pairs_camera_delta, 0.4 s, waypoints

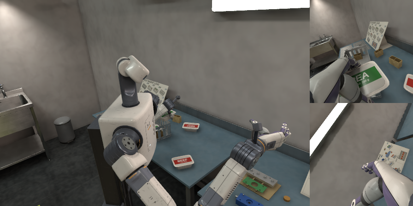R 441 82 859, 23 -47 85, 97 14 -19, 96, tips 15 -12 123, 21 106 124, 4 106 125, -13 107 122, -28 104 102. L 91 90 1707, 26 68 69, 63 42 -65, 91, tips 16 10 123, 20 -100 125, 4 -92 126, -13 -95 122, -28 -106 101. Base. Camera 1013, -9 -91 -41

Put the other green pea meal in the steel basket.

R: position x=+0 y=+0 z=+0 | L: position x=-67 y=-45 z=+65 rotation rx=+0.4 ry=+3.3 rz=+1.6 grip=-15 thumb thumb_x=-1 thumb_y=-17 thumb_z=+3 index index_x=+0 index_y=+15 index_z=+2 middle middle_x=+0 middle_y=+5 middle_z=+0 ring ring_x=+0 ring_y=+2 ring_z=+0 little little_x=+0 little_y=-1 little_z=+0 | base forward=+0 left=+0 turn_left=+0.0
